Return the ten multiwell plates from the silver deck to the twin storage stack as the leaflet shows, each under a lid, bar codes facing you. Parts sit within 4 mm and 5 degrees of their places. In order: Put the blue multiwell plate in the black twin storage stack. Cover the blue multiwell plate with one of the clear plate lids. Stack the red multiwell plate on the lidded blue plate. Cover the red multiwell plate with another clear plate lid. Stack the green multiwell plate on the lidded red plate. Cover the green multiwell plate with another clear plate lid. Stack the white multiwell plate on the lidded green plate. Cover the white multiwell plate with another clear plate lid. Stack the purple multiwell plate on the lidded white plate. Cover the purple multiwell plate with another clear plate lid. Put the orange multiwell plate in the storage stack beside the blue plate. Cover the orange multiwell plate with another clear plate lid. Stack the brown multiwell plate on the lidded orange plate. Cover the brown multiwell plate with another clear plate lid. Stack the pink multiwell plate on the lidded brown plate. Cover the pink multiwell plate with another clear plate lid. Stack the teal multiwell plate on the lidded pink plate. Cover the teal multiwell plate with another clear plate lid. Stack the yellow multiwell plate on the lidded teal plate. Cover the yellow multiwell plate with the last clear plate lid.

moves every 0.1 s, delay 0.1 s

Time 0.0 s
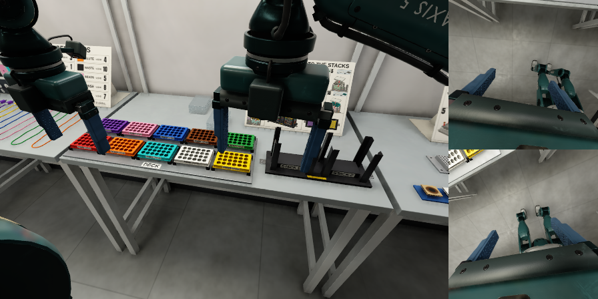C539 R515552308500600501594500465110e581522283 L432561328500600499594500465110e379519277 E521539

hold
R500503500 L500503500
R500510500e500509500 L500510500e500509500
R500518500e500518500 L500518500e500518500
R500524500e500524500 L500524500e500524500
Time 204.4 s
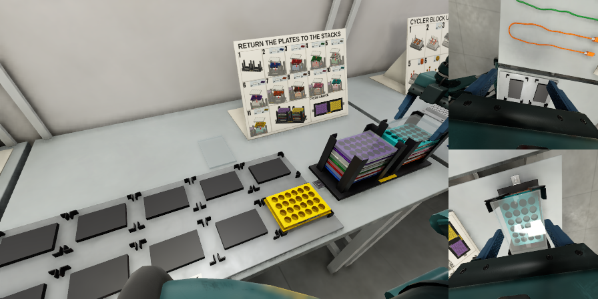C543 R626587359500600500536500407085e623542285 L376574258500600500469500595104e372542186 E482543

R501512500
R500508500
hold
R500501500
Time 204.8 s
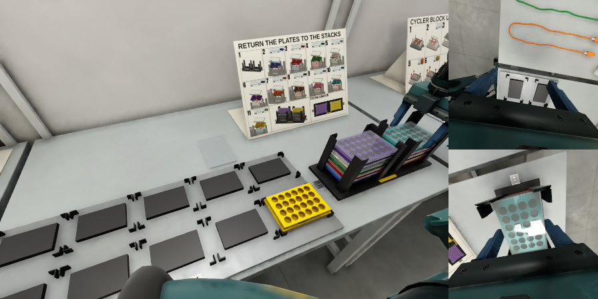C543 R626592359500600500536500407085e623543285 L376574258500600500469500595104e372542186 E482543

hold
hold
R500501500500500500519
hold
hold
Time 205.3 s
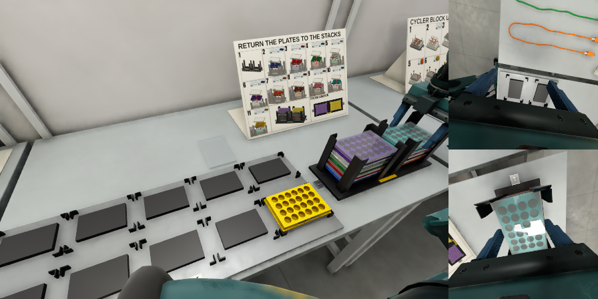C543 R626592360500600500536500407089e623543285 L376574258500600500469500595104e372542186 E482543

hold
hold
hold
R500494500
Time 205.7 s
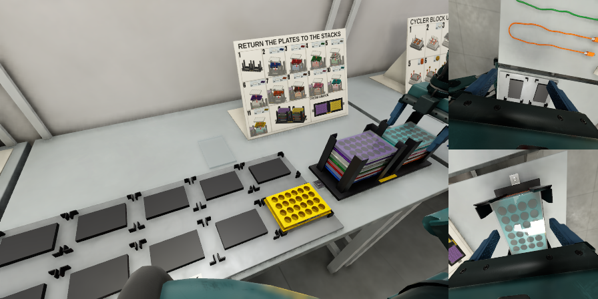C543 R626592359500600500536500407104e623543285 L376574258500600500469500595104e372542186 E482543

R499483500
R492472496
R480466490
R469466485
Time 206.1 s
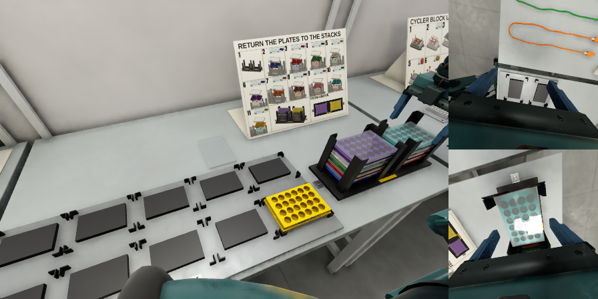C543 R624584358500600500536500407104e623542285 L376574258500600500469500595104e372542186 E482543

R460472481
R456478479
R454483477
R453487477499500501500
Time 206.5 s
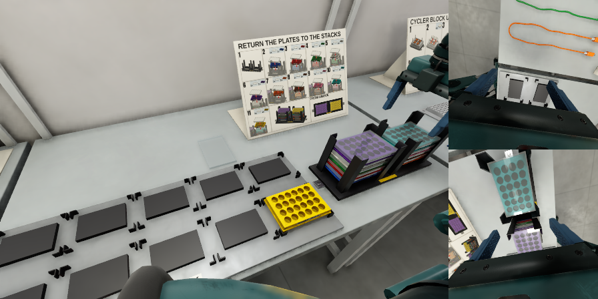C543 R605572349501600501536501407104e625540281 L376574258500600500469500595104e372542186 E482543

R451491476
R451495476
R451499476
R451505477
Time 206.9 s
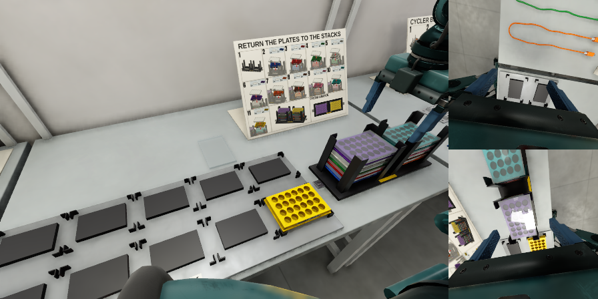C543 R585569339501600501536500407104e625540281 L376574258500600500469500595104e372542186 E482543

R452513477
R453520478
R456525478e494501512 Le499500500
R458528479e493502515
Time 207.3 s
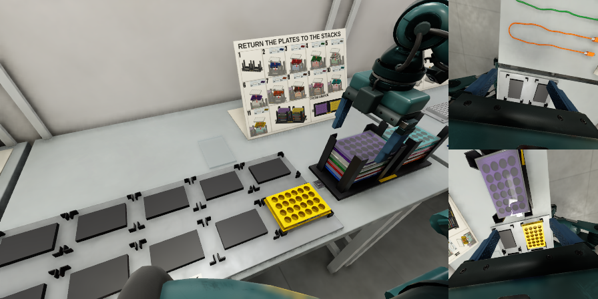C543 R565577330501600501536500407104e623541286 L376575258500600500469500595104e372543187 E482543

R460530480e491505518
R463532481e489507519
R467530484
R473525487
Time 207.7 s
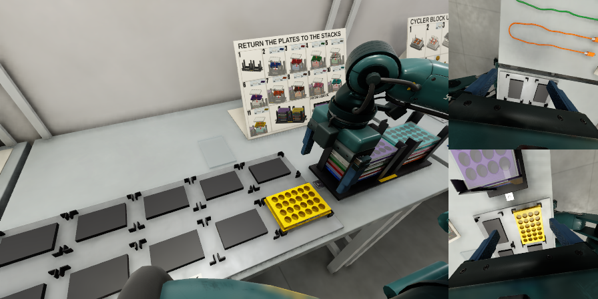C543 R551588323500600500536500407104e620543292 L376574258500600500469500595104e372543187 E482543

R481518491
R489512494
R494507496
R496504498
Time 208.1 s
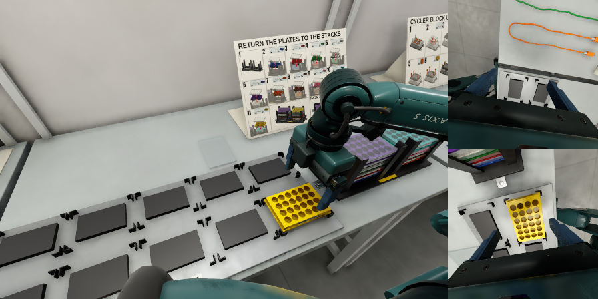C543 R544595319500600500536500407104e616546297 L376574258500600500469500595104e372543187 E482543

hold
hold
hold
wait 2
R500511496
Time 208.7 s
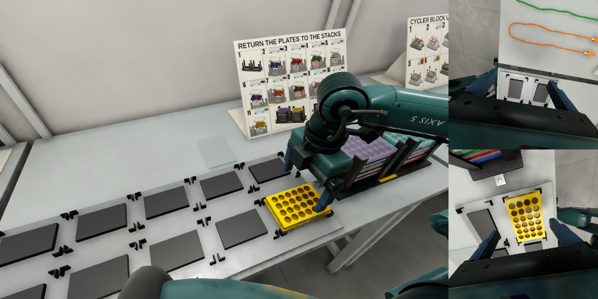C543 R544596319500600500536501407104e615546298 L376574258500600500469500595104e372543187 E482543

R500522493
R500526493499500499500
R500524496
R499518498500500500500
